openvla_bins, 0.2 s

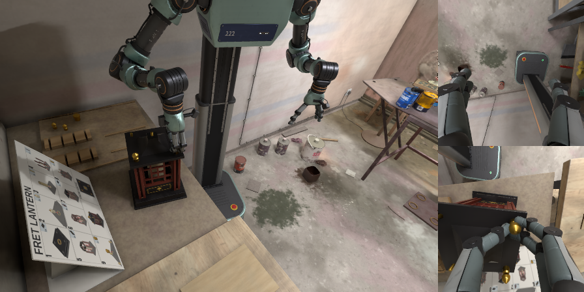R -147 4 827, -7 76 64, 52 58 -63, 0, tips 0 -7 144, 12 14 146, -12 3 143. L 389 -120 1114, -11 73 67, -93 15 -32, 126, tips 0 75 145, 12 -74 147, -12 -74 147. Base. Camera 1669, 11 -74 -67

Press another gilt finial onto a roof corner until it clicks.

128 128 128 128 128 128 0 128 128 128 128 128 128 128 128 128 128 128 128 128 128 128 255 128 128 128 128 128 128 128 128 128 128 128 128
